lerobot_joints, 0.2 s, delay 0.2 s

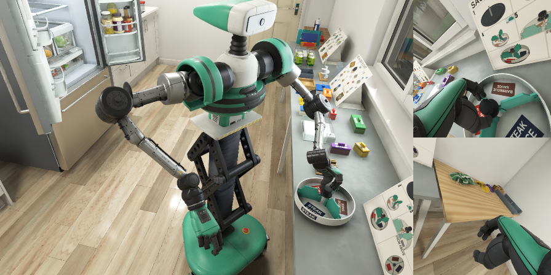R joints 38 99 -85 125 -8 -34 105, 349 -404 137, 18 -3 -98, 97 -17 18, 29, tips 15 25 124, 23 69 125, 7 69 126, -10 40 66, -22 39 60. L joints 45 29 -72 94 23 -112 127, 436 166 104, -1 1 -100, -30 -95 -1, 41, tips 15 -19 124, 24 -75 126, 7 -75 125, -10 -40 66, -22 -39 59. Torso joints 398. Base. Camera 739 -776 943, -62 53 -58, 64 77 2
{"right_j1.pos": 37.9, "right_j2.pos": 99.0, "right_j3.pos": -84.8, "right_j4.pos": 125.2, "right_j5.pos": -7.8, "right_j6.pos": -33.8, "right_j7.pos": 104.9, "right_grip.pos": 31, "right_thumb_x.pos": 15.1, "right_thumb_y.pos": 24.7, "right_thumb_z.pos": 124.2, "right_index_x.pos": 23.3, "right_index_y.pos": 68.9, "right_index_z.pos": 125.4, "right_middle_x.pos": 6.5, "right_middle_y.pos": 69.3, "right_middle_z.pos": 125.5, "right_ring_x.pos": -9.7, "right_ring_y.pos": 40.0, "right_ring_z.pos": 65.7, "right_little_x.pos": -21.7, "right_little_y.pos": 39.0, "right_little_z.pos": 59.6, "left_j1.pos": 45.2, "left_j2.pos": 29.1, "left_j3.pos": -71.6, "left_j4.pos": 94.2, "left_j5.pos": 22.6, "left_j6.pos": -111.6, "left_j7.pos": 127.5, "left_grip.pos": 42, "left_thumb_x.pos": 15.2, "left_thumb_y.pos": -19.0, "left_thumb_z.pos": 124.5, "left_index_x.pos": 24.1, "left_index_y.pos": -74.8, "left_index_z.pos": 125.6, "left_middle_x.pos": 6.7, "left_middle_y.pos": -74.8, "left_middle_z.pos": 125.3, "left_ring_x.pos": -10.1, "left_ring_y.pos": -40.1, "left_ring_z.pos": 66.1, "left_little_x.pos": -21.6, "left_little_y.pos": -39.1, "left_little_z.pos": 59.5, "t1.pos": 397.9, "forward.pos": 0.0, "left.pos": 0.0, "turn_left.pos": 0.0}

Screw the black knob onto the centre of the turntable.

{"right_j1.pos": 37.9, "right_j2.pos": 99.1, "right_j3.pos": -84.8, "right_j4.pos": 125.3, "right_j5.pos": -7.9, "right_j6.pos": -33.9, "right_j7.pos": 104.9, "right_grip.pos": 31, "right_thumb_x.pos": 15.1, "right_thumb_y.pos": 24.7, "right_thumb_z.pos": 124.2, "right_index_x.pos": 23.3, "right_index_y.pos": 68.9, "right_index_z.pos": 125.5, "right_middle_x.pos": 6.5, "right_middle_y.pos": 69.3, "right_middle_z.pos": 125.5, "right_ring_x.pos": -9.7, "right_ring_y.pos": 40.0, "right_ring_z.pos": 65.7, "right_little_x.pos": -21.7, "right_little_y.pos": 39.0, "right_little_z.pos": 59.6, "left_j1.pos": 45.1, "left_j2.pos": 29.0, "left_j3.pos": -71.7, "left_j4.pos": 94.0, "left_j5.pos": 22.5, "left_j6.pos": -111.4, "left_j7.pos": 127.4, "left_grip.pos": 28, "left_thumb_x.pos": 15.2, "left_thumb_y.pos": -23.4, "left_thumb_z.pos": 124.5, "left_index_x.pos": 24.1, "left_index_y.pos": -64.2, "left_index_z.pos": 125.6, "left_middle_x.pos": 6.6, "left_middle_y.pos": -66.0, "left_middle_z.pos": 125.3, "left_ring_x.pos": -10.1, "left_ring_y.pos": -40.6, "left_ring_z.pos": 65.5, "left_little_x.pos": -21.4, "left_little_y.pos": -39.1, "left_little_z.pos": 59.5, "t1.pos": 397.8, "forward.pos": -0.1, "left.pos": 0.1, "turn_left.pos": 0.0}
